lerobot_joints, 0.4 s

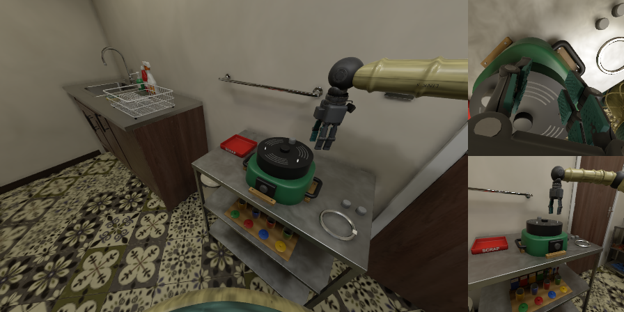R joints 135 47 58 105 119 86 136, 691 -244 216, -1 0 -100, -100 -5 1, 48. Torso joints 466. Camera 136 11 529, 79 11 -60, 14 -99 0
{"j1.pos": 134.7, "j2.pos": 47.0, "j3.pos": 57.6, "j4.pos": 105.3, "j5.pos": 118.9, "j6.pos": 86.3, "j7.pos": 135.7, "grip.pos": 43, "t1.pos": 466.1}

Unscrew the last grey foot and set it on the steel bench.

{"j1.pos": 136.3, "j2.pos": 36.1, "j3.pos": 50.8, "j4.pos": 97.8, "j5.pos": 125.2, "j6.pos": 79.4, "j7.pos": 171.7, "grip.pos": 43, "t1.pos": 467.1}
